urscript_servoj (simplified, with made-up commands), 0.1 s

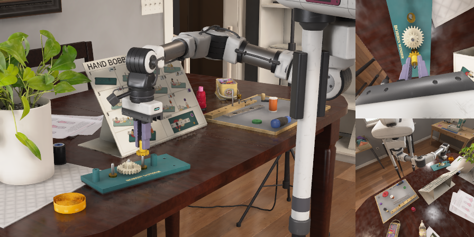R joints -38 104 -90 92 -78 89 16, 294 544 88, 2 1 -100, 91 41 2, 15. Torso joints 659. Base. Camera -1139 999 583, 90 -35 -27, -37 -93 -1
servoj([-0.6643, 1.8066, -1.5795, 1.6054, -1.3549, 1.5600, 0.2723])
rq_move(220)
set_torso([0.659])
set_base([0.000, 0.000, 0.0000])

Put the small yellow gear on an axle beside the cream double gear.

servoj([-0.6640, 1.8009, -1.5861, 1.6091, -1.3613, 1.5530, 0.2739])
rq_move(254)
set_base([0.000, 0.000, 0.0001])
